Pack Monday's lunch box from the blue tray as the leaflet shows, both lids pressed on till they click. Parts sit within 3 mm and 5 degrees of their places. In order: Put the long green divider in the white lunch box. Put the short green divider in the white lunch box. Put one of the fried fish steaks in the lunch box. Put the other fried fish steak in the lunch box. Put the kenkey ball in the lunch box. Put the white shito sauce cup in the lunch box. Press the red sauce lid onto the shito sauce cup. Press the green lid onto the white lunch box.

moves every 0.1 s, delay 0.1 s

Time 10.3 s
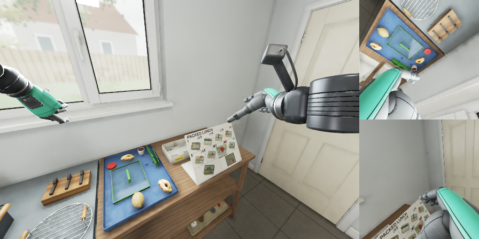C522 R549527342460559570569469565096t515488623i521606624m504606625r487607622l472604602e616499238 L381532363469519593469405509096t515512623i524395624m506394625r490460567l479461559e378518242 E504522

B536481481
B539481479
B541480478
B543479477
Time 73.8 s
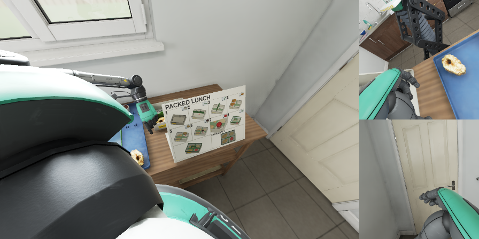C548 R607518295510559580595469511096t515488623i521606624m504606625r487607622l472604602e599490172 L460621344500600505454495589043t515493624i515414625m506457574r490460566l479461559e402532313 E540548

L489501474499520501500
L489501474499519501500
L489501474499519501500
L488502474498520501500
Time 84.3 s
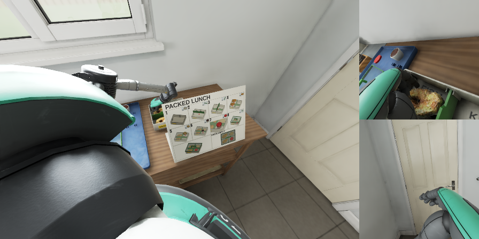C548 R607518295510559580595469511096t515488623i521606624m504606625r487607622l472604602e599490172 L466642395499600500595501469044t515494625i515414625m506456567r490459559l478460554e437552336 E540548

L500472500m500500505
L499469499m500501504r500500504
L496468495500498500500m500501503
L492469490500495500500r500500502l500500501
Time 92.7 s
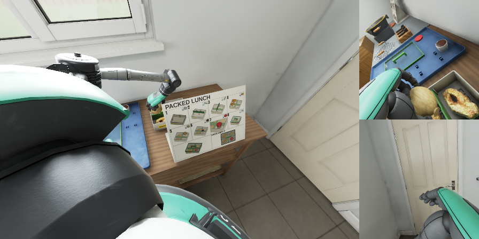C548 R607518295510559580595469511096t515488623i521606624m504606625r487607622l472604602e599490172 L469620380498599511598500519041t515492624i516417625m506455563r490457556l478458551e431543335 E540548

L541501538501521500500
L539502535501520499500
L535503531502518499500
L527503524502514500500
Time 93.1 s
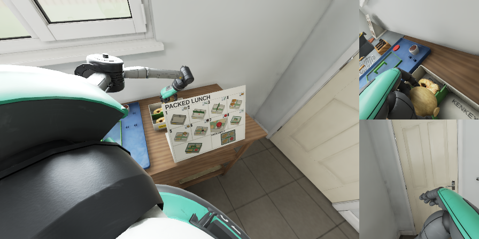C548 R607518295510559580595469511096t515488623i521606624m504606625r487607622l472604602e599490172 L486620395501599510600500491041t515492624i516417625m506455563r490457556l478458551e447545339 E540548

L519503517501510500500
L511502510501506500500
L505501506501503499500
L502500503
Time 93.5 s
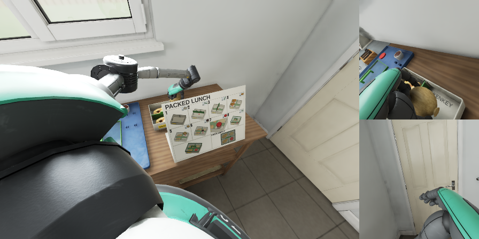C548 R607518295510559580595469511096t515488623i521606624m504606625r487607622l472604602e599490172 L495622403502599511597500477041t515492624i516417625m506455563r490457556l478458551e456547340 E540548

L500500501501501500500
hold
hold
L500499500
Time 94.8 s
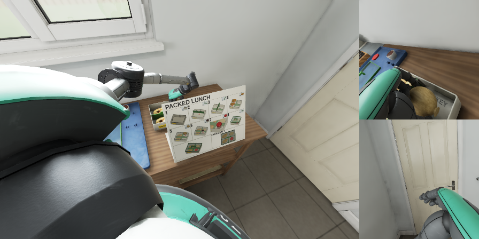C548 R607518295510559580595470511096t515488623i521606624m504606625r487607622l472604602e599490172 L494632404502599511596501472041t516492624i515417625m506455563r490457556l478458551e459551340 E540548

L500518499501500500500
L499514500t499488500
L500510500
L500507500
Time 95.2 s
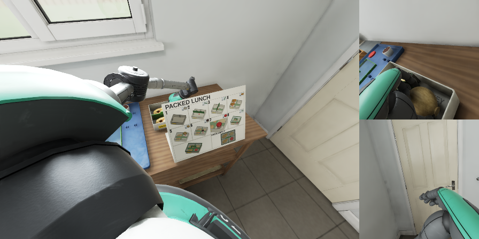C548 R607518295510559580595469511096t515488623i521606624m504606625r487607622l472604602e599490172 L494639404502599511596502472041t517492625i515417625m506455563r490457556l478458551e462554339 E540548

hold
hold
hold
L500500500
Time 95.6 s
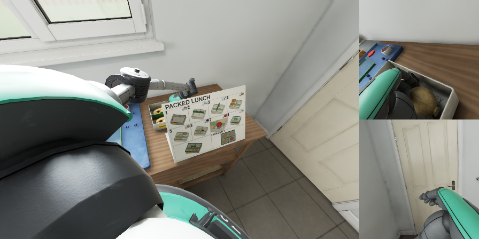C548 R607518295510559580595469511096t515488623i521606624m504606625r487607622l472604602e599490172 L494641404502599511596501472041t516492625i515417625m506455563r490457556l478458551e463555338 E540548

Lt499491500i501508500
Lt500497500i500503500
Lt500501500i500499500
Lt500501500i500499500
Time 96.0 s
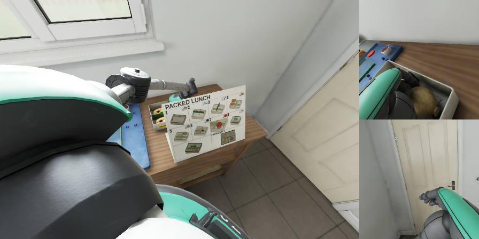C548 R607518295510559580595469511096t515488623i521606624m504606625r487607622l472604602e599490172 L494641405502599511596501472042t516493625i515416625m506455563r490457556l478458551e463555338 E540548

Lt500502500i500499500
Lt500502500i500498500
Lt500503500i500498500
Lt500502500i500498500
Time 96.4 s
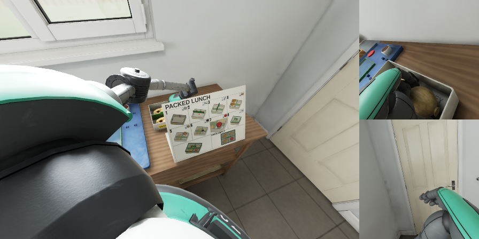C548 R607518295510559580595469511096t515488623i521606624m504606625r487607622l472604602e599490172 L494641404502599511596501472045t516495625i515414625m506455563r490457556l478458551e463555338 E540548

L500498499t499500500i500498500m500500502r500501501l500501501
L500490500i500498500m500501506r501503503
L500481500r500502506l501502505
L500472500m500500506l501501504
L498468500m500500506r500500503l501501506
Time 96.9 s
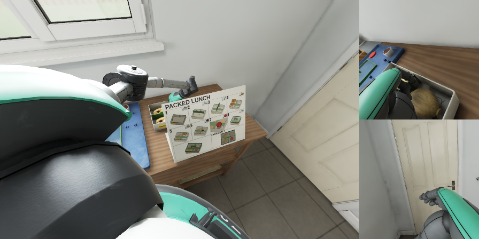C548 R607518295510559580595470511096t515488623i521606624m504606625r487607622l472604602e599490172 L494636404502599512596502472047t515496625i515411625m506456568r490460560l478460554e461554339 E540548

L487469500499501500500r500500502
L474473499498502500500m500500503r500500502l500501504
L458478499498502501500r500500502l500500502
L448484499498503501500m500500501r500500502l500500501
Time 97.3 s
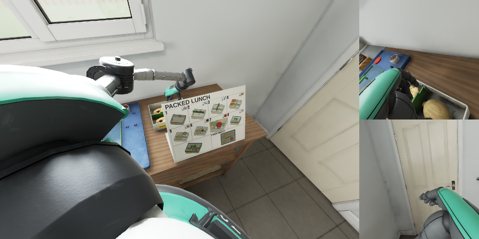C548 R607518295509559580595470511096t515488623i521606624m504606625r487607622l472604602e599490172 L489625404502599511596501471047t515496625i515411625m506456573r490460563l479461558e452547340 E540548

L442490499497503501500r500500502
L442494499497504500500r500500502
L442497499498504500500
L442498499498504501500
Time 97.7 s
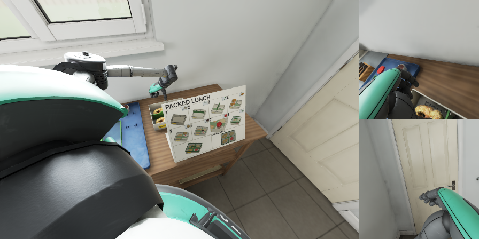C548 R607518295509559580595469511096t515488623i521606624m504606625r487607622l472604602e599490172 L468620404501600508594501466047t515496625i515411625m506456574r490460565l478461559e434542336 E540548

L442499499497503501500
L442499499497503501500
L441500499498504501500
L441501499498504501500
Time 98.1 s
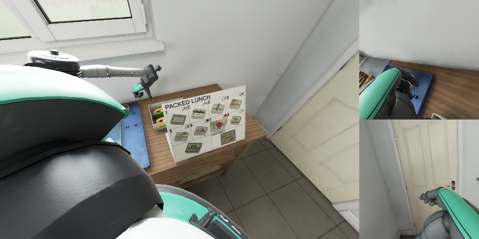C548 R607518295509559580595470511096t515488623i521606624m504606625r487607622l472604602e599490172 L442620404500600504592501461047t515496625i515411625m506456574r490460566l478461559e419539329 E540548

L442503499498504501500
L444505499498503500500
L450508499499503500500
L458510499499503501500
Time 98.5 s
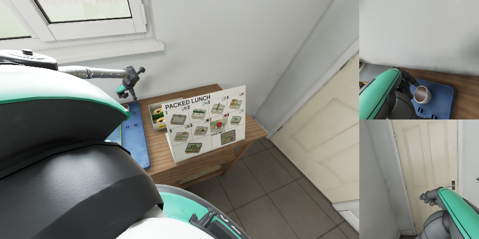C548 R607518295510559580595469511096t515488623i521606624m504606625r487607622l472604602e599490172 L419622403500600500590500456047t515496625i515411625m506456574r490460566l478461559e410536322 E540548

L470509499
L481506500
L490503500500500500500
L494501500
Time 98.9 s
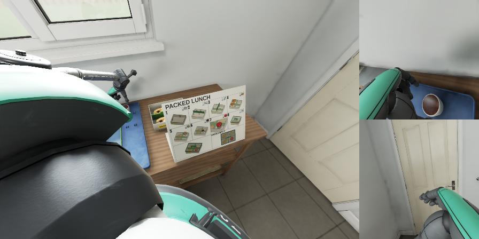C548 R607518295510559580595469511096t515488623i521606624m504606625r487607622l472604602e599490172 L407625403499600500589500454047t515496625i515411625m506456574r490460566l478461559e407536319 E540548

hold
hold
hold
L501507499t500499499i501502500
L502514498500501500500t500498500i501504500
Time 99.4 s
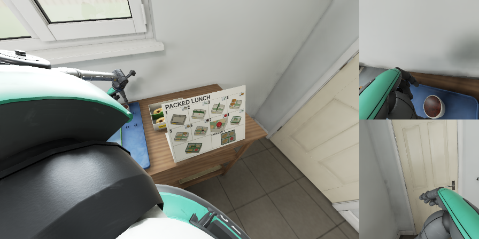C548 R607518295510559580595469511096t515488623i521606624m504606625r487607622l472604602e599490172 L406625403499600499589500454047t515496625i515411625m506456574r490460566l478461559e407536319 E540548

L502519498t500493500i501509500m500500498r500500498l501500499
L501519499t500499500i500500501m500501500r500499500l501500500
L501519500i500498500m500500501r500500501
L500518499m500500501r500500501l500500501
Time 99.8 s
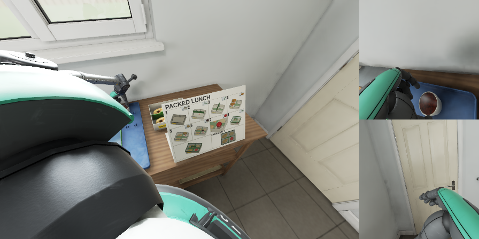C548 R607518295510559580595469511096t515488623i521606624m504606625r487607622l472604602e599490172 L407632402499600499588500453040t515491625i516417625m506457573r490460565l479461559e409537321 E540548

L500516499
L500513500
L500507500
hold
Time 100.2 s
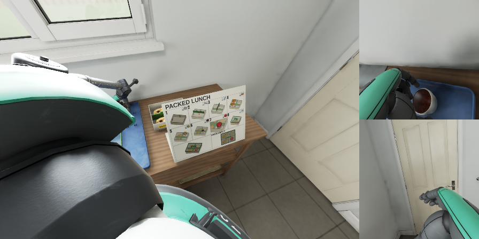C548 R607518295510559580595469511096t515488623i521606624m504606625r487607622l472604602e599490172 L407638402499600499588500453044t515494624i515413625m506457574r490460566l479461560e412540323 E540548

hold
L500500500
hold
Lt500494500i500506500
hold
Li500506500
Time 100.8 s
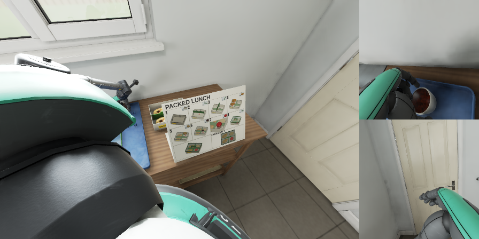C548 R607518295510559580595469511096t515488623i521606624m504606625r487607622l472604602e599490172 L407639402499600499588500453042t515493624i515414625m506457574r490460566l479461560e412540323 E540548

L500499500t500496500i500505500
Lt500497500i500505500
Lt500497500i500505500
Lt500499500i500501500
Lt500495500i500505500m500500498r500500498l500500499
Lt500492499i500508499m500500497r500500497l500500497
Lm500500497r500500497l501500497
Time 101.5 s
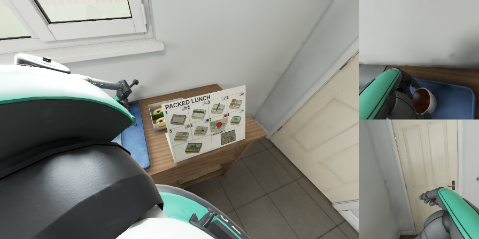C548 R607518295510559580595469511096t515488623i521606624m504606625r487607622l472604602e599490172 L407639402499600499588500453033t515487624i515422625m506456574r490460566l479461560e412540323 E540548

L500495500t501490499i501509499m500500497r500500497
L500486500i501509499m500500497r500500497l501499498
L500476500m500500497r500500497l500500498
L500470499m500500497r500500497l500500498
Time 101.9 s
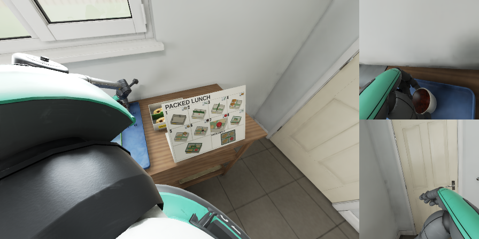C548 R607518295510559580595469511096t515488623i521606624m504606625r487607622l472604602e599490172 L407637402499600499588500453031t515486624i515423625m506456570r490460562l479460556e411539322 E540548

L505468498500499500500m500500497r500500497l500500498
L514470497500497500500
L529475494500495500500t500491499m500500497r500499498l500499498
L543481491500492500500
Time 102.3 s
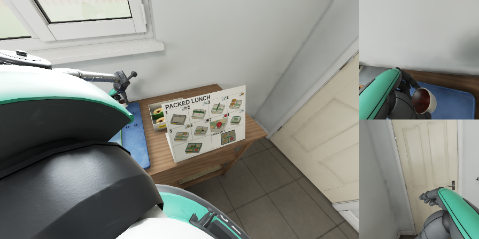C548 R607518295510559580595469511096t515488623i521606624m504606625r487607622l472604602e599490172 L409625402499600500589501455031t515486624i515423625m506456566r490460559l479460554e407535319 E540548

L552487489499490500500
L557492489499489500500m500499498r500499499l500499498
L557495488499489500500
L557498488499489500500e525505521
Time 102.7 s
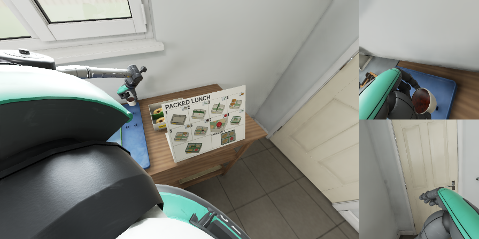C548 R607518295510559580595469511096t515488623i521606624m504606625r487607622l472604602e599490172 L428619398499600500594501466031t515486624i515423625m506456564r490459557l478459552e410536322 E540548

L557499488500489500500r499499499
L557498489500489500500
L557501488499489500500
L557501488499489500500
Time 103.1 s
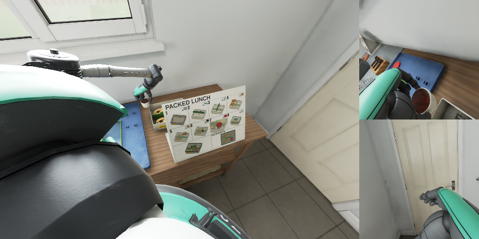C548 R607518295510559580595469511096t515488623i521606624m504606625r487607622l472604602e599490172 L451618393499600500598501481032t515486624i515423625m506455563r490458556l478458551e421539330 E540548

L557501488500489500500
L556501488500489500500
L556501489500489500500
L556502488500489500500
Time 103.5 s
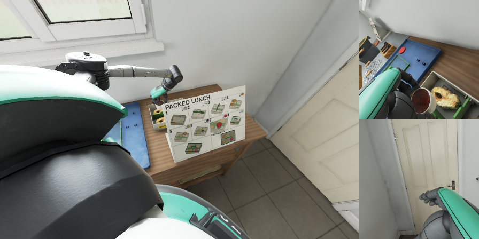C548 R607518295510559580595469511096t515488623i521606624m504606625r487607622l472604602e599490172 L470619389499600500600501495032t515486624i515423625m506455563r490458556l478458551e436543337 E540548

L552503489500490499500e545506508
L545504490500492499500
L535503493500494499500
L524503494499496500500
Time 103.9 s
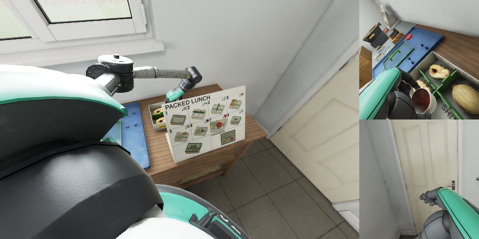C548 R607518295510559580595469511096t515488623i521606624m504606625r487607622l472604602e599490172 L494620384499600500599500511032t515486624i515423625m506455563r490458556l478458551e454546340 E540548

L514502497500497500500
L507501499
L503500500
hold
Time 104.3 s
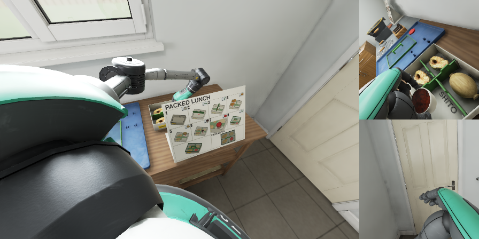C548 R607518295510559580595469511096t515488623i521606624m504606625r487607622l472604602e599490172 L501621382499600500599501516032t515486624i515423625m506455563r490458556l478458551e461548340 E540548

hold
hold
L499504502
L498509504499500500500
L498515503
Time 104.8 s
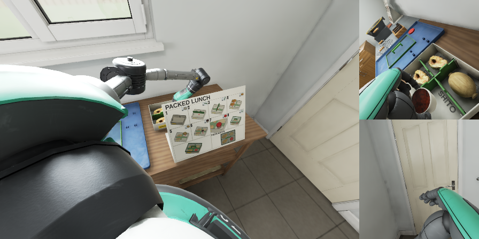C548 R607518295510559580595469511096t515488623i521606624m504606625r487607622l472604602e599490172 L502622383500600500599500515032t515486624i515423625m506455563r490458556l478458551e462548340 E540548

L499518502
L500520500
L500520500
L500519500
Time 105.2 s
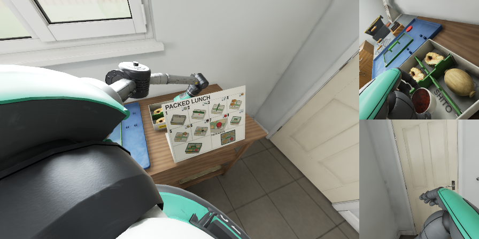C548 R607518295510559580595469511096t515488623i521606624m504606625r487607622l472604602e599490172 L501630383499600499599501515032t515486624i515423625m506455563r490458556l478458551e464551339 E540548

L499519500
L500516500
L500512500
L500509500
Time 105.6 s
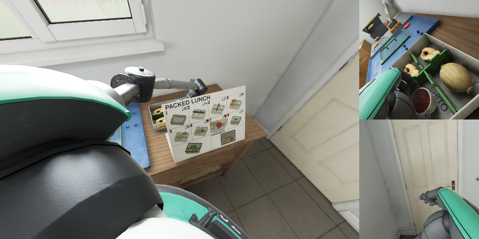C548 R607518295510559580595469511096t515488623i521606624m504606625r487607622l472604602e599490172 L501637383499600499599501515032t515486624i515423625m506455563r490458556l478458551e467555338 E540548

L500507500
hold
hold
hold
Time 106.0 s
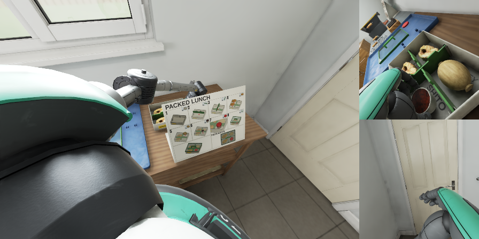C548 R607518295510559580595469511096t515488623i521606624m504606625r487607622l472604602e599490172 L501640383499600499599501515032t515486624i515423625m506455563r490458556l478458551e469556338 E540548

Lt500495500i501505500
Lt500499500i500501500
Lt500501500i500499500
Lt500502500i500498500
Lt500502500i500498500
Lt500503500i500497500
Lt500508500i500491500m500501504r500500503l500501503
Lt500509500i500489500m500502507r500501504
Li500492500m500502508r501503505l501502506
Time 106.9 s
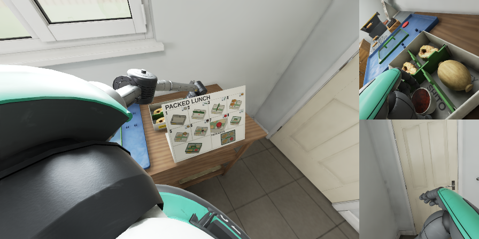C548 R607518295510559580595469511096t515488623i521606624m504606625r487607622l472604602e599490172 L501639383499600499599501515042t515493624i515415626m506456565r490458558l478459552e469556338 E540548

Lm500500506r500501505l501501503
Lm500499505r500500504l500500502
Lr500499503l500500502
Lr500500502
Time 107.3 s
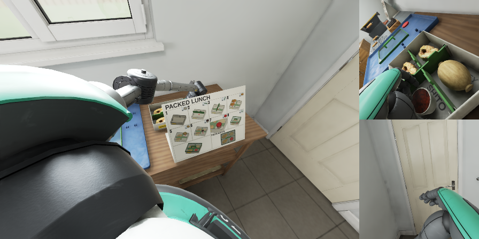C548 R607518295510559580595469511096t515488623i521606624m504606625r487607622l472604602e599490172 L501639383499600499599501515050t515498624i515410626m506457573r490460563l478460556e469556338 E540548

Lr500500502
Lt500499500l500500502
Lr500500501
L500494500
L500485500
L500475500
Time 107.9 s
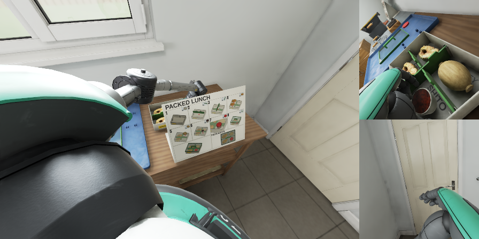C548 R607518295510559580595470511096t515488623i521606624m504606625r487607622l472604602e599490172 L501638383499600499599501515049t515497624i515410626m506456574r490460566l478460559e468556338 E540548

L499469500
L488469498500501500500
L470475497501503500500l501501500
L453483496501506500500
